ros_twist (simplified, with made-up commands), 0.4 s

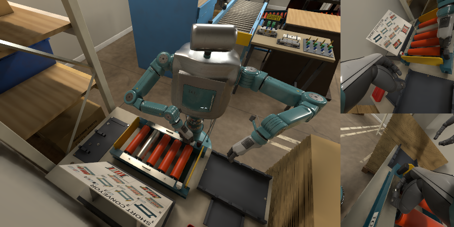R 363 -6 72, 1 1 -100, 34 94 1, 2, tips 18 34 106, 18 58 109, 6 45 71. L 479 240 247, 0 -1 -100, -71 70 -1, 20, tips 15 -29 125, 21 -64 125, 4 -64 125. Base. Camera 897 58 941, -62 -20 -76, -31 95 1

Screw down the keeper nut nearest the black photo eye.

right_twist: {linear: {x: 0.000, y: 0.000, z: 0.000}, angular: {x: 0.00, y: 0.00, z: 0.00}}
right_gripper: {position: 0.007}
right_thumb: {thumb_x: -0.006, thumb_y: -0.018, thumb_z: 0.005}
right_index: {index_x: 0.002, index_y: 0.023, index_z: 0.006}
right_middle: {middle_x: 0.000, middle_y: 0.000, middle_z: 0.000}
left_twist: {linear: {x: 0.000, y: 0.000, z: 0.000}, angular: {x: 0.00, y: 0.00, z: 0.00}}
left_gripper: {position: 0.020}
left_thumb: {thumb_x: 0.000, thumb_y: 0.000, thumb_z: 0.000}
left_index: {index_x: 0.000, index_y: 0.000, index_z: 0.000}
left_middle: {middle_x: 0.000, middle_y: 0.000, middle_z: 0.000}
cmd_vel: {linear: {x: 0.000, y: 0.000}, angular: {z: 0.000}}
